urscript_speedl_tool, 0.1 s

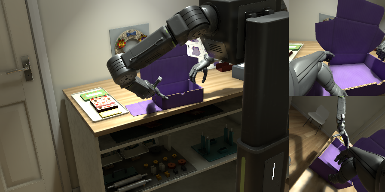R 242 664 1684, -13 99 -5, -93 -14 -34, 39, tips 13 14 105, 18 65 105, 3 65 105, -10 65 102, -23 68 92. L 42 687 1602, 66 64 40, 45 10 -89, 81, tips 12 24 96, 18 -102 97, 4 -102 97, -10 -103 94, -24 -99 77. Base. Camera 1597, -3 40 92, 100 7 0

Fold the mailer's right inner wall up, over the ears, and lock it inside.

speedl(in_tool([-0.047, -0.064, -0.008, 0.00, 0.02, -0.09]), a=5) # right
rq_move(133) # right
set_thumb([0.000, 0.000, 0.000]) # right
set_index([0.000, 0.000, 0.000]) # right
set_middle([0.000, 0.000, 0.000]) # right
set_ring([0.000, 0.000, 0.000]) # right
set_little([0.000, 0.000, 0.000]) # right
speedl(in_tool([0.000, 0.000, 0.000, 0.00, 0.00, 0.00]), a=5) # left
rq_move(0) # left
set_thumb([0.000, 0.000, 0.000]) # left
set_index([0.000, 0.000, 0.000]) # left
set_middle([0.000, 0.000, 0.000]) # left
set_ring([0.000, 0.000, 0.000]) # left
set_little([0.000, 0.000, 0.000]) # left
set_base([0.000, 0.000, 0.00])
